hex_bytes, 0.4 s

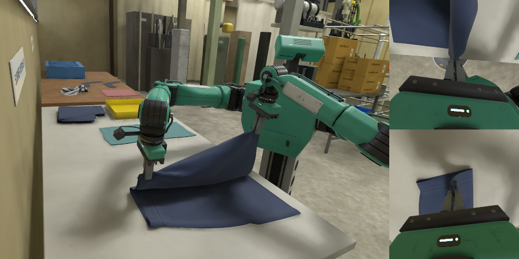R -110 399 713, -9 98 15, -47 -17 86, 6. L 257 292 915, -8 98 16, -47 -18 86, 4. Base. Camera 513, 3 32 95, 100 -9 0

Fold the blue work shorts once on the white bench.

7F782C7FF808801800F5580282D802807800800FB9838854801
